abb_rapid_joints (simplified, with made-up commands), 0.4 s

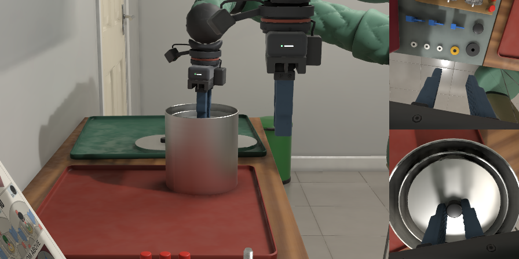R joints 106 25 -96 117 -78 85 -80, 601 62 161, 3 -2 -100, -17 -98 1, 23. L joints 43 113 -29 120 112 -95 18, 450 636 286, 0 0 -100, 1 -100 0, 38. Torso joints 489. Base. Camera 486 1470 479, 9 -97 -24, -100 -9 0
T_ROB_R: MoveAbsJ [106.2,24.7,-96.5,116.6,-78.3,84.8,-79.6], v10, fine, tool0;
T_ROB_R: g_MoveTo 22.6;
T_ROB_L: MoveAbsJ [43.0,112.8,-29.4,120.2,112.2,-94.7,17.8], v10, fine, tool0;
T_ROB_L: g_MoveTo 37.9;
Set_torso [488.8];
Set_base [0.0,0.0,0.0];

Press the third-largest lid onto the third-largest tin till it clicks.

T_ROB_R: MoveAbsJ [106.4,24.7,-96.2,116.4,-77.8,85.6,-79.8], v10, fine, tool0;
T_ROB_R: g_MoveTo 0.4;
T_ROB_L: MoveAbsJ [43.3,113.1,-29.4,120.3,112.4,-94.7,17.7], v10, fine, tool0;
Set_torso [487.9];
